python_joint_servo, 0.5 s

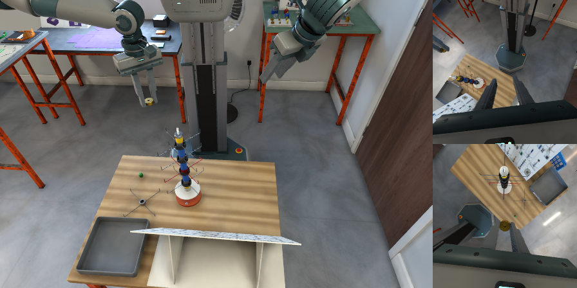R joints 95 38 -104 124 -93 78 -128, 494 -150 380, 1 1 -100, 56 -83 0, 28. L joints 107 46 -111 97 -50 85 -105, 528 232 483, -41 -28 -87, -53 85 -3, 45. Torso joints 889. Base. Camera 1226 86 898, -71 -2 -70, 0 100 -3
right.servo_j([1.662, 0.662, -1.820, 2.156, -1.630, 1.362, -2.239])
right.gripper.move(0.028)
left.servo_j([1.863, 0.807, -1.942, 1.689, -0.877, 1.480, -1.838])
left.gripper.move(0.045)
torso.move(0.889)
base.move(0.000, 0.000, 0.000)

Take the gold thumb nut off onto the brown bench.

right.servo_j([1.478, 0.785, -1.953, 2.264, -1.926, 1.275, -2.050])
right.gripper.move(0.000)
left.servo_j([1.661, 0.918, -1.982, 1.842, -0.736, 1.165, -1.713])
